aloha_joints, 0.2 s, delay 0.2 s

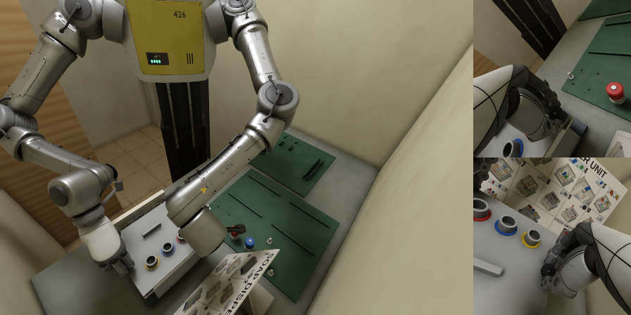R joints 33 44 -57 104 30 -54 39, 626 -166 132, -1 0 -100, 89 46 -1, 18, tips 16 34 134, 26 69 135, 7 67 136, -11 47 60. L joints 69 20 -81 62 111 -89 -120, 582 49 131, 0 -1 -100, 99 16 -1, 17, tips 16 -33 134, 26 -68 136, 6 -66 135, -11 -47 60. Torso joints 926. Base. Camera 923 49 752, -72 18 -67, 19 98 6
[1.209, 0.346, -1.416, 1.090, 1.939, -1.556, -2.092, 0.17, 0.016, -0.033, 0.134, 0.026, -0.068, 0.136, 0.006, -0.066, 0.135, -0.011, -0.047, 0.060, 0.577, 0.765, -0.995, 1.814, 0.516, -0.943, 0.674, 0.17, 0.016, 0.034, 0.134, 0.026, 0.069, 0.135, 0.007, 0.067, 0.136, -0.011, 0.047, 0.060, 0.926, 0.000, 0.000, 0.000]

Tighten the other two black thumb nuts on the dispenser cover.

[1.276, 0.229, -1.553, 1.054, 1.815, -1.712, -2.515, 0.02, 0.017, -0.048, 0.129, 0.024, -0.058, 0.133, 0.006, -0.060, 0.133, -0.011, -0.046, 0.060, 0.480, 0.559, -0.889, 1.796, 0.127, -1.352, 1.170, 0.03, 0.017, 0.051, 0.129, 0.024, 0.061, 0.133, 0.007, 0.058, 0.132, -0.011, 0.046, 0.060, 0.927, 0.000, 0.000, 0.000]
